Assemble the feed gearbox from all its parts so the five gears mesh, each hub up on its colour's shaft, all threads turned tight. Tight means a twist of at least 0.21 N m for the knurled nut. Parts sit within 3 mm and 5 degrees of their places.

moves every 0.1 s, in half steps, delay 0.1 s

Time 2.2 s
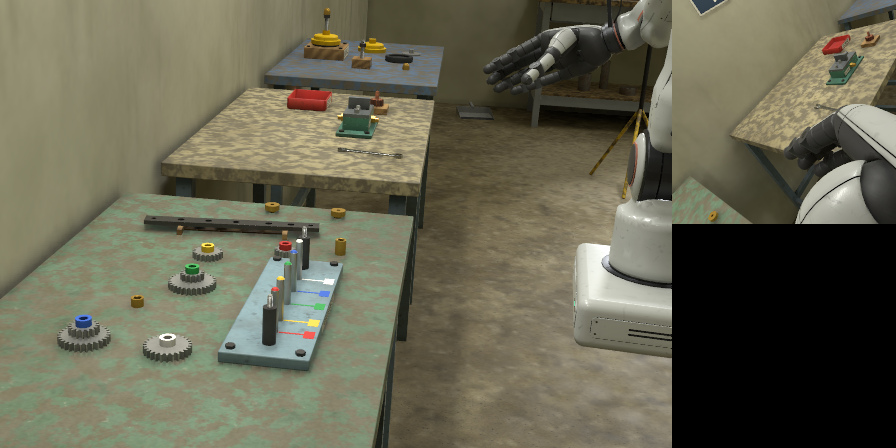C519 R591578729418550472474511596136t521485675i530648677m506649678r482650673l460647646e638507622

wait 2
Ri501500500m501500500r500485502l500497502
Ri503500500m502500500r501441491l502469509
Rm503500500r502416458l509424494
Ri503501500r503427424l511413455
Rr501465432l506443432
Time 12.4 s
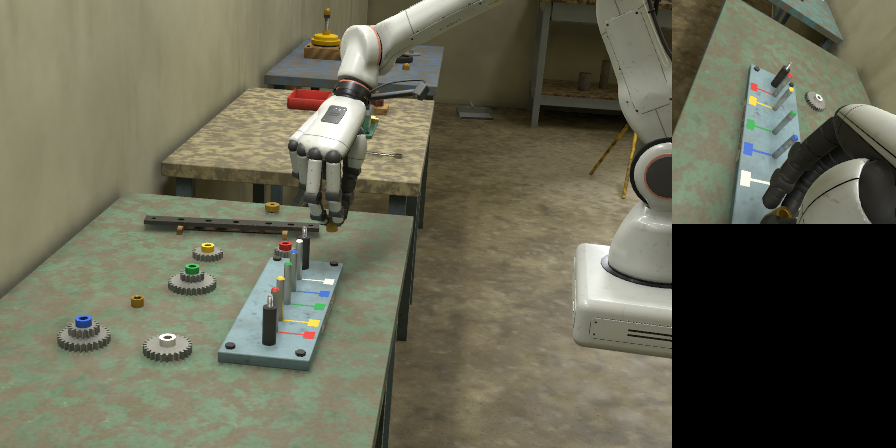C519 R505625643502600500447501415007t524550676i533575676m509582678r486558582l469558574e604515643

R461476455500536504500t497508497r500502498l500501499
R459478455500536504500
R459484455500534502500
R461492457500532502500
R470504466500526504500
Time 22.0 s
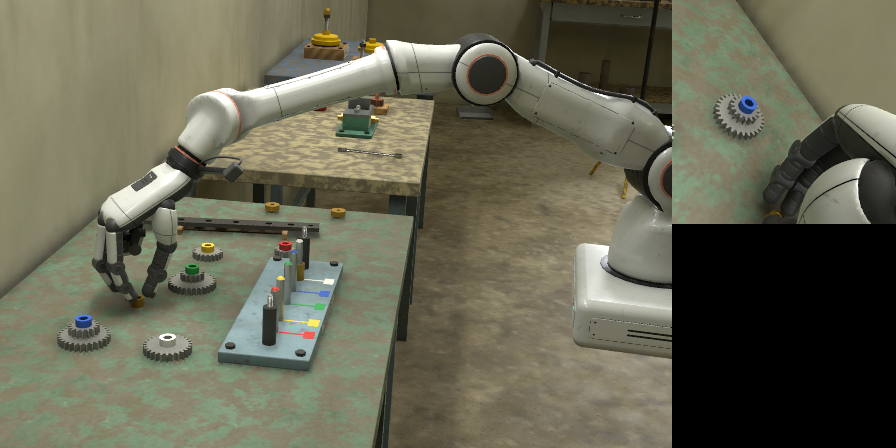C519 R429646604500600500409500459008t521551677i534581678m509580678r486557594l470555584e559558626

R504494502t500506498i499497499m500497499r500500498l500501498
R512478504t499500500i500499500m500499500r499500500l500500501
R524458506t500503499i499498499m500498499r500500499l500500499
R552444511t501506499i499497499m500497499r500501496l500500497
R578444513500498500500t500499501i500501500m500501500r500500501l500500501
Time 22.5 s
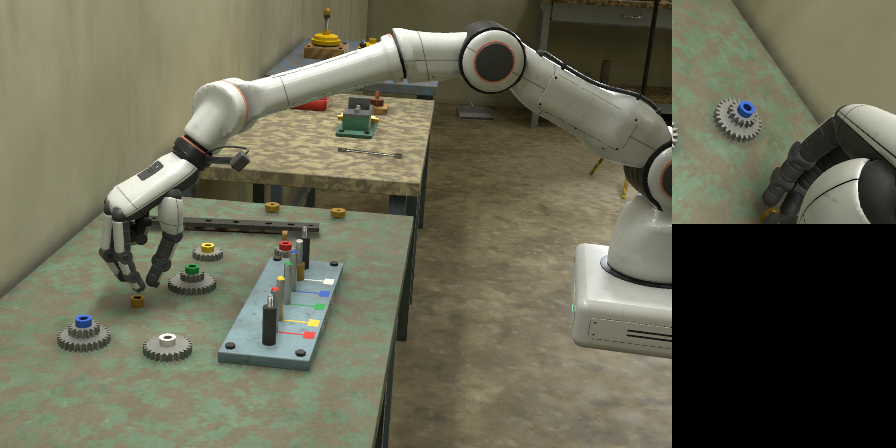C519 R433640605499600500409500459002t521554675i533578677m509578677r486557593l470556584e561553626

R594446515t500498500i500501500m500501500r500500501l500500501
R602452517500498498500t499496502i501502501m500503501r500500503
R602458519500496496500t500499501r500500501l501500501
R602462519
R606464520
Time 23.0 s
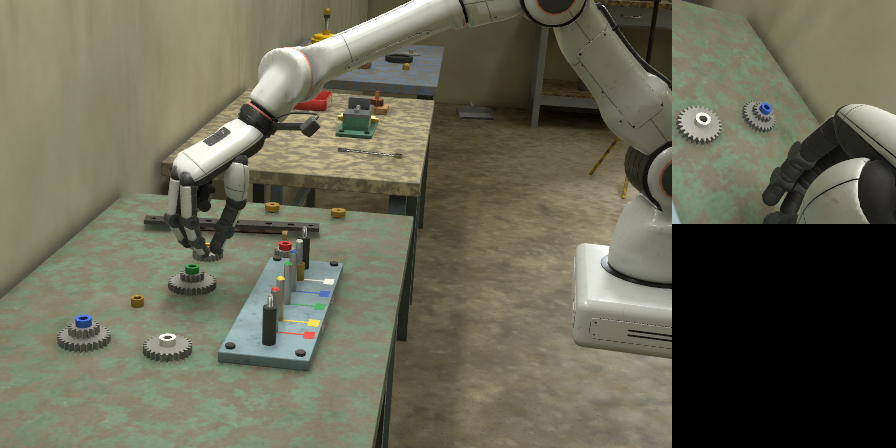C519 R458627609498600500410498457004t521554677i534579678m509579678r486557593l470555584e582528629

R608466518500496496500
R606474518
R598484517
R576496515500498496500
R550506511
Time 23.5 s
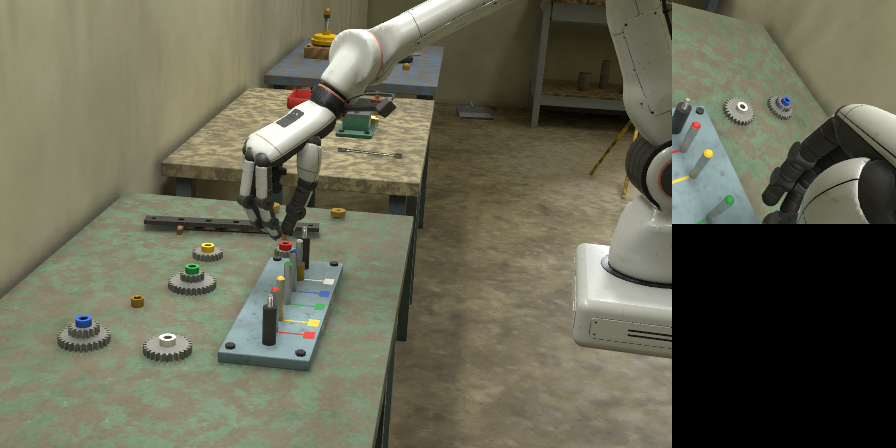C519 R486621613498600500410498456004t521554677i534579678m509579678r486557594l470555585e606513631

R524508504
R508504502
hold
hold
R496486500498500500500t500497500i500503500m500502500
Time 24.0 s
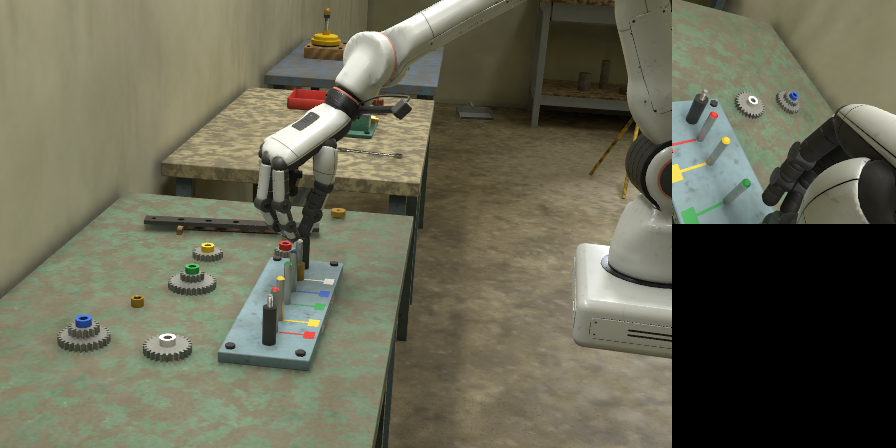C519 R490622614500600500411500455004t521554677i534579678m509579678r486557594l470555585e610511631

R488476500494500502500t500492500i500508500m500508500
R474480500486500506500t500487500i500514500m500513500
R464494499478500510500t500483500i500516500m500517500
R456504501474500512500t500486500i500514500m500514500
R454508501470502514500
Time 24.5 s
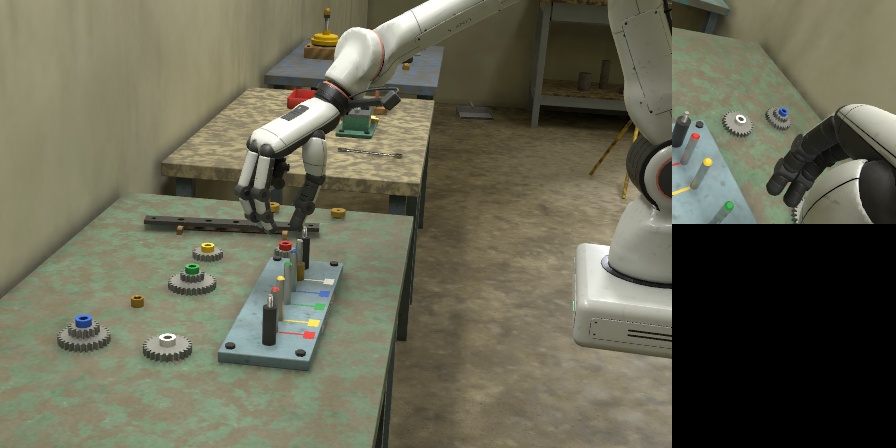C519 R483619613495599488411490456034t521539677i534594678m509595678r486557594l470555585e607513632

R450514499468502516500
R444518499468502516500
R430524497470504514500
R420530495476504512500
R412534489488502506500
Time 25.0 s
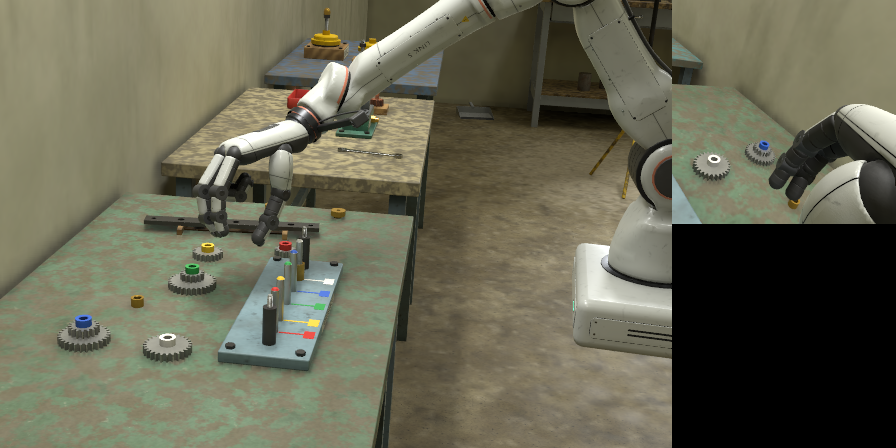C519 R465624610483591462413468463045t521533677i534600678m509600678r486557594l470555585e592521637

R412534485502502500500
R422530481516504494500
R432526481524504490500
R444518483526502492500
R452516487526502492500
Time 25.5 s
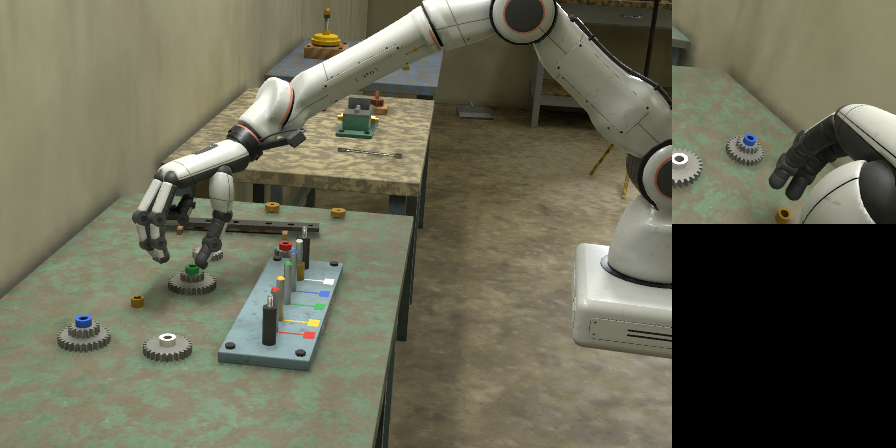C519 R444633607489595470411477461046t521533677i534600678m509600678r486557594l470555585e574536636

R458516487526502492500
R460518485524502492500
R460520487524502492500
R464522489522502494500
R470524492518502496500
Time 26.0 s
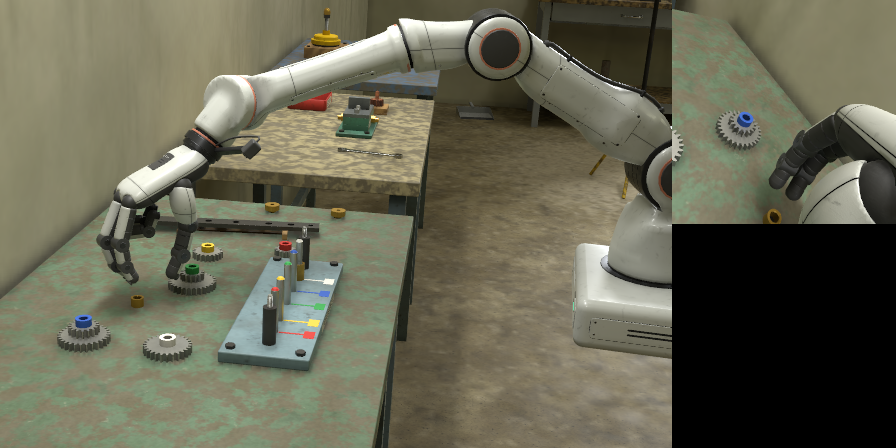C519 R433639605499600493409496458046t521533677i534600678m509600678r486557594l470555585e564549629

R480522494512500498500
R490512498506500500500
R500502500
hold
hold
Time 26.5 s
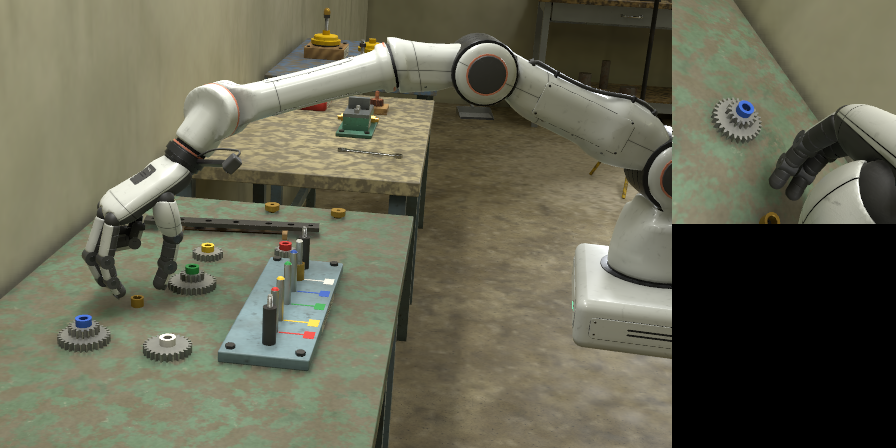C519 R429643604501600500409501459046t521533677i534600678m509600678r486557594l470555585e559558626

hold
R502502502
R500508502
R500510502
R502508502
R502506502
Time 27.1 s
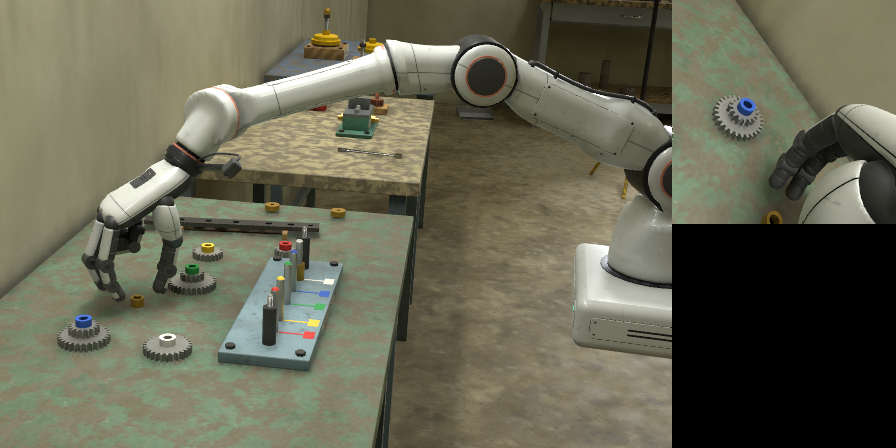C519 R429645604501600500409501459046t521533677i534600678m509600678r486557594l470555585e558559626

R502508502
R502510502
R502510502
R502510502
R502508502
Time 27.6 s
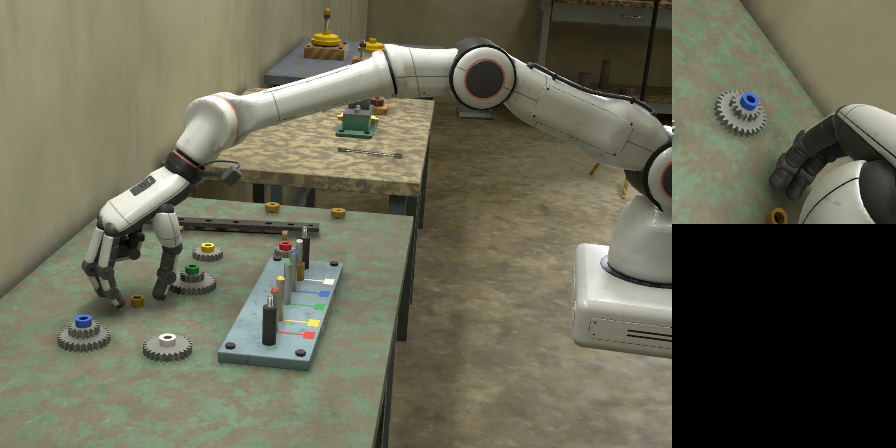C519 R429648604501600500409501459046t521533677i534600678m509600678r486557594l470555585e558560626

R502508502
R502508502
R504498500
hold
hold
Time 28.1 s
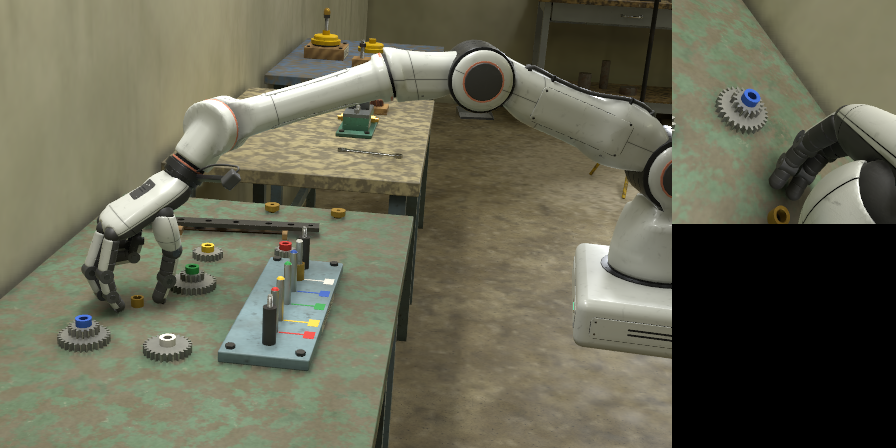C519 R429649605501600500409501459045t521533677i534600678m509600678r486557594l470555585e557561626

R502498502
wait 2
R502498502498500502500t500507500i500495500m500495500
R504494500t500513500i500489500m500489500
R512478502500500502500t500513500i500489500m500488500
R524460504t500512500i500488500m500488500
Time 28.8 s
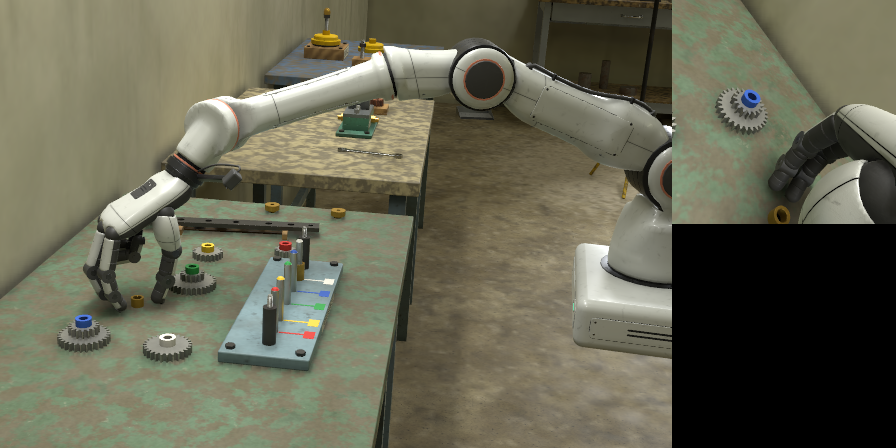C519 R429649604500600499409500459035t521539677i534595678m509596678r486557594l470555585e558560626

R552444511500498502500t500510500i500488500m500488500
R580442515t500503499i499498500m500499500r500500499l500500499
R596444517t500501500i500498500m500499500r499500500l500500499
R600450517500498498500t500500499i500499500m500499500r499500500l500500499
R602458519t500506499i500495499m500495499r500500499
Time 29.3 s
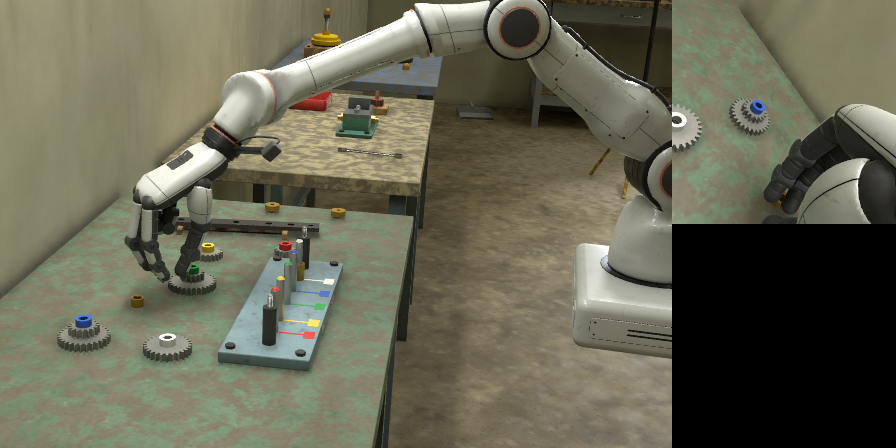C519 R445636607498600500409498458012t521551676i533584678m509584678r486557593l470555584e572538628

R606460520500496496500t500502500i500498500m500498500r500500501l500500501
R610464520i500499500
R608466520t500503499i499497499m500498499r500500498l501500499
R604474519500498496500t500499500i500499500m500499500r501500500l501500500
R596482517500496496500t500504499i500498499m500497499r500500498l501500498
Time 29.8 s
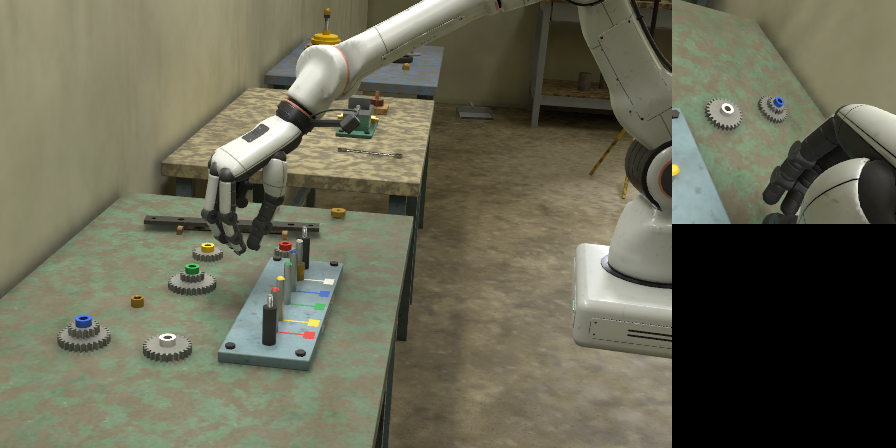C519 R473626611497600499410497456005t521553676i534580678m509581678r486557594l469555585e596518630

R576496513t501507498i500497499m500497499r500500496l501500496
R550508509t500499501i500500501m500500501r500500501l500500501
R524510504t500499500i500501500m500500501r500500502l500500501
R508502502t499495502i500502501m500502501l500500503
hold
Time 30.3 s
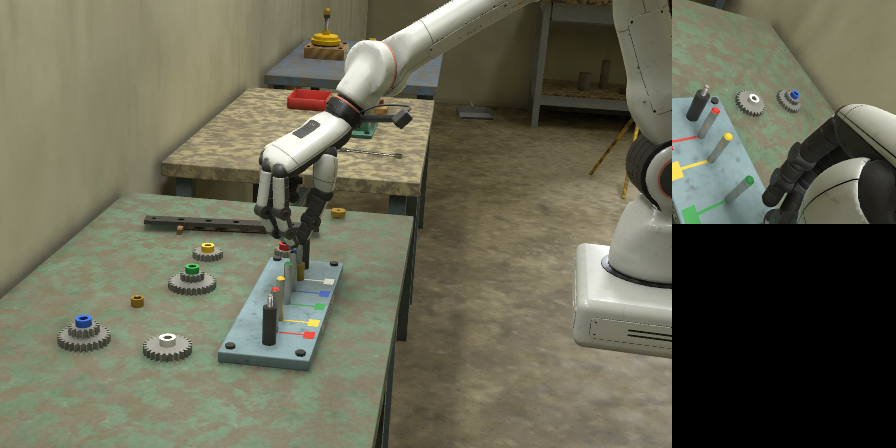C519 R490625614498600499411498455001t522556676i533578678m509579678r486557593l470555584e609512631

hold
R494486502498500500500t500497500i500503500m500503500
R486476500494500502500t500491500i500509500m500509500
R476480500486500506500t500486500i500514500m500514500
R464492499478500510500t500483500i500516500m500517500
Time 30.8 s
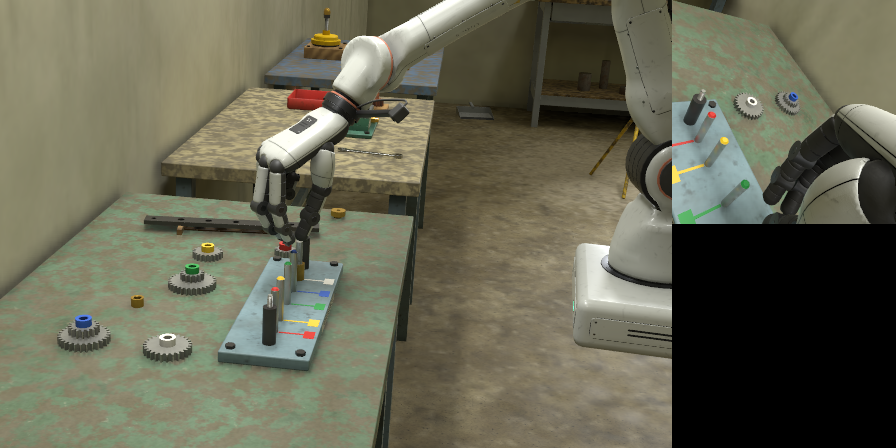C519 R488623614498600497411497455009t521551677i533582678m509582678r486557593l470555584e608512631

R456500501472502512500t500487500i500513500m500513500
R450506501470502514500t500492500
R448512499468502516500
R440516499468502516500
R430520497470502514500
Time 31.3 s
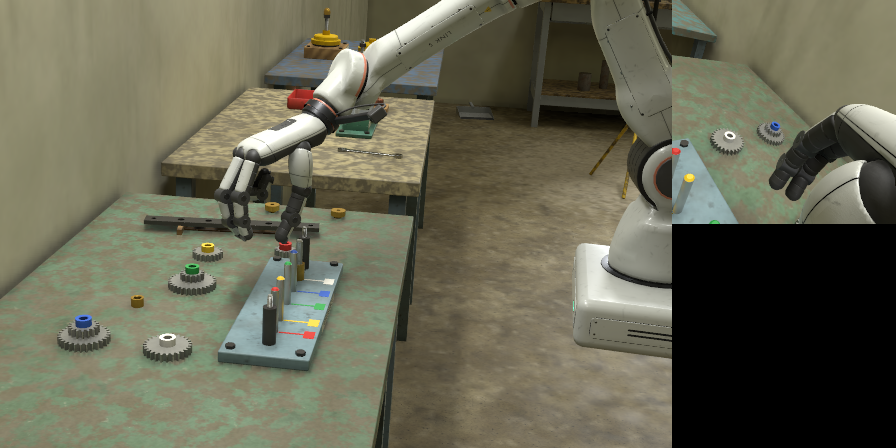C519 R475623612488596473412477458045t521533677i533600678m509600678r486557594l470555584e598517635

R416526495476504512500
R412530489490504504500
R412528483506502498500
R422524481516502494500
R434520481524504492500
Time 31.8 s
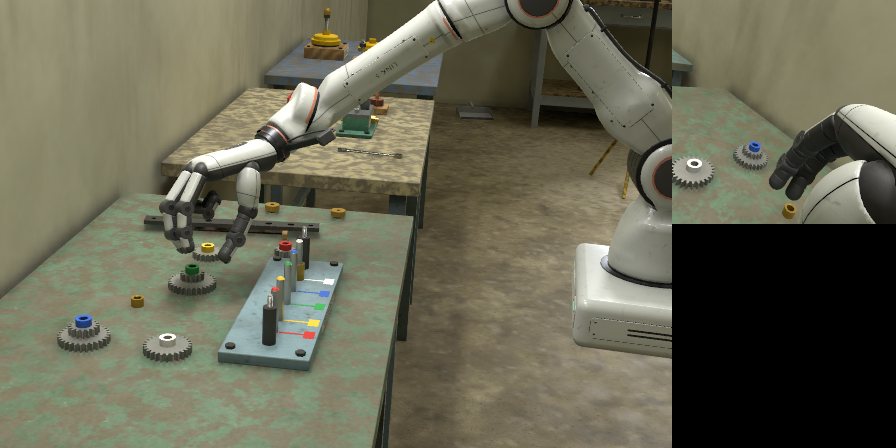C519 R453630609484591461413468463046t521533677i533600678m509600678r486557594l470555584e578532638

R448516485526504492500
R454512485526502492500
R458514487524502492500
R460514487524502492500
R462516487524502492500
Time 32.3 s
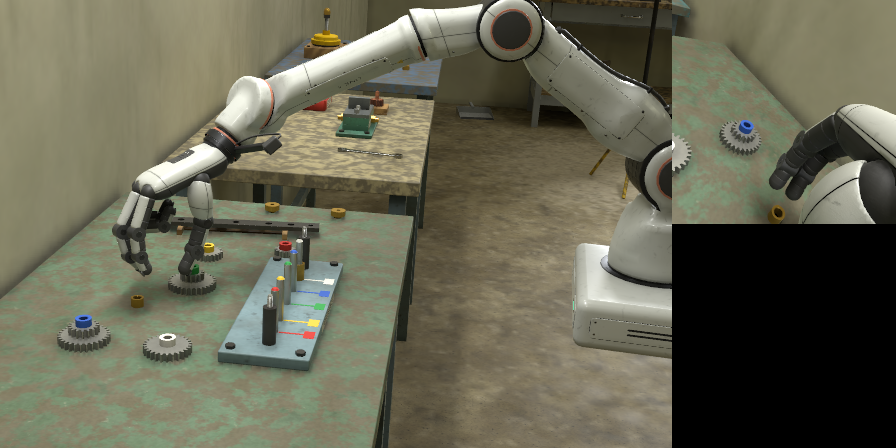C519 R438637606494598482410487459046t521533677i533600678m509600678r486557594l470555584e567543632

R462520487522500494500
R470524494518500496500
R480522496512502498500
R492510498
hold
